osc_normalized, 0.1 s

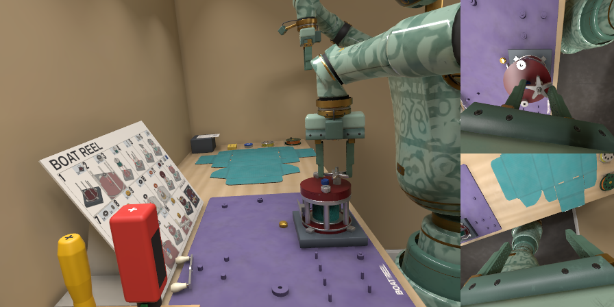R 391 -238 371, 0 0 -100, 0 -100 0, 110. L 367 264 148, 0 0 -100, -99 13 0, 45. Base. Camera 446 907 358, 21 -95 -24, -98 -19 -10

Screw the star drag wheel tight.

[0.000, 0.000, 0.000, 0.000, 0.000, 0.000, -1.00, -0.001, -0.002, 0.000, -0.003, -0.002, -0.351, 0.35, 0.000, 0.000, 0.000]
